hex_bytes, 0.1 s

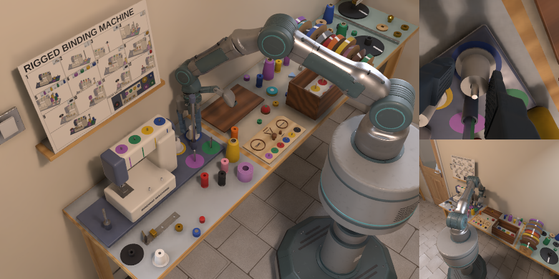R -46 1284 1229, 11 98 -18, 99 -12 -3, 41. Base. Camera 1341, 0 74 68, 100 0 0

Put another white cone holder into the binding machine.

83C83376E82383481D8A5800800800
